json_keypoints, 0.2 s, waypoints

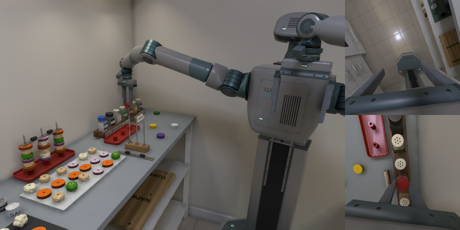R 114 -931 113, 0 0 -100, 3 -100 0, 43. L 349 95 329, 0 0 -100, 0 -100 0, 128. Base. Camera 1161 208 563, -76 -56 -32, -60 80 2
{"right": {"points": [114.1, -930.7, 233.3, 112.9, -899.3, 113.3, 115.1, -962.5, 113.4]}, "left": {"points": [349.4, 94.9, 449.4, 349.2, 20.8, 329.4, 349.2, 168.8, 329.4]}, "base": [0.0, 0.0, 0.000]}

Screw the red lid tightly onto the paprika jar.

{"right": {"points": [114.3, -931.0, 230.9, 129.4, -907.3, 110.9, 98.7, -954.6, 111.0]}, "left": {"points": [349.4, 94.2, 449.2, 349.2, 20.2, 329.2, 349.2, 168.2, 329.2]}}
